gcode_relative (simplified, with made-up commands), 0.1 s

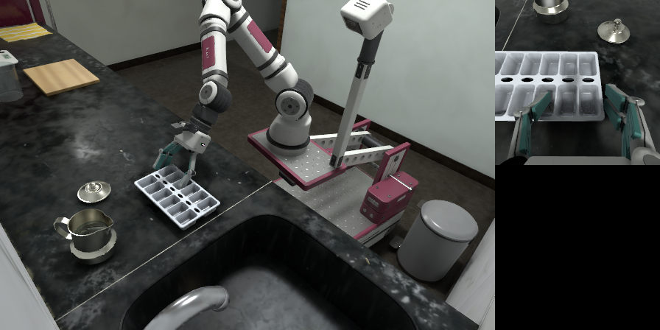R 863 81 26, 63 11 -76, 18 -98 0, 90. Camera 1136 762 659, -48 -61 -63, -82 57 7

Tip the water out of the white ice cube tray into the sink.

G91 G1 X0.4 Y0.0 Z-0.1 A0.0 B0.0 C0.0 S79.8
